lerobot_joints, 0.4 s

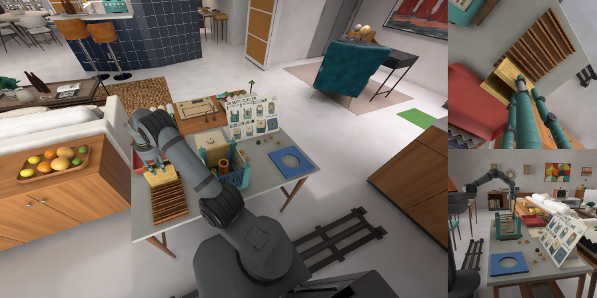R joints -27 1 53 74 -16 62 100, 610 276 156, 0 1 -100, -100 1 0, 41. Torso joints 821. Base. Camera 13 139 874, 62 -25 -74, -37 -93 0
{"j1.pos": -27.5, "j2.pos": 1.3, "j3.pos": 52.9, "j4.pos": 73.9, "j5.pos": -16.3, "j6.pos": 62.2, "j7.pos": 99.9, "grip.pos": 32, "t1.pos": 820.8, "forward.pos": 0.0, "left.pos": 0.0, "turn_left.pos": 0.0}

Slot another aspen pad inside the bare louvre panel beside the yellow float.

{"j1.pos": -27.5, "j2.pos": 1.4, "j3.pos": 52.9, "j4.pos": 73.9, "j5.pos": -16.3, "j6.pos": 62.2, "j7.pos": 99.9, "grip.pos": 13, "t1.pos": 820.8, "forward.pos": 0.0, "left.pos": 0.1, "turn_left.pos": 0.0}
